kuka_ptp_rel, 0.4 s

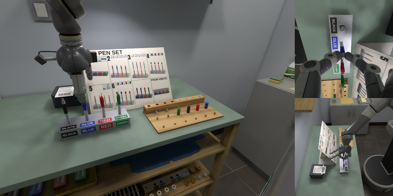R joints -13 46 -7 90 -7 46 11, 682 80 148, 8 -2 -100, 95 -31 8, 5, tips 0 -17 176, 30 125 157, 0 11 177, -30 125 157. Torso joints 868. Camera 169 194 389, 69 -56 -46, -62 -79 3

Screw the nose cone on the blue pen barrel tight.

PTP_REL {A1 -9.79, A2 3.57, A3 -13.31, A4 -3.43, A5 8.42, A6 7.08, A7 38.49}
GRIP(0.0)
